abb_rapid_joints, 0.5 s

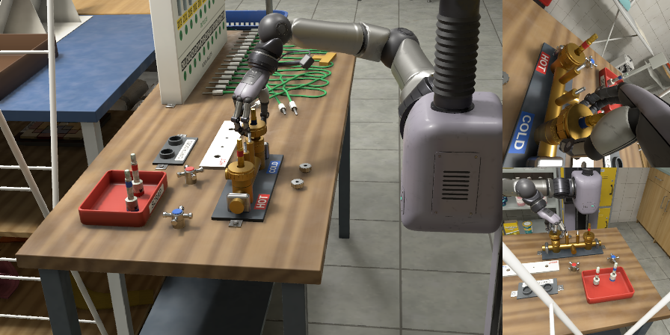R joints 128 82 71 113 -61 -72 -28, 422 -221 904, 0 0 -100, 51 86 0, 46, tips 13 10 105, 21 69 105, 5 69 105, -9 37 47. Torso joints 595. Base. Camera 168 1147 1495, 17 -88 -44, -99 -16 -6
MoveAbsJ [127.7,81.8,70.8,112.6,-61.0,-71.6,-28.2], vmax, fine, tool0;
g_MoveTo 46.4;
Set_thumb [13.5,10.1,104.8];
Set_index [20.7,68.9,105.1];
Set_middle [4.7,69.2,105.2];
Set_ring [-8.7,36.6,47.2];
Set_torso [594.7];
Set_base [0.0,0.0,0.0];

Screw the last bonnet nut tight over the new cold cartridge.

MoveAbsJ [126.0,82.9,69.0,113.8,-62.4,-68.9,-29.5], vmax, fine, tool0;
g_MoveTo 31.7;
Set_thumb [13.6,27.1,101.8];
Set_index [19.7,61.5,104.4];
Set_middle [4.9,59.6,103.3];
Set_base [-0.1,-0.1,0.0];
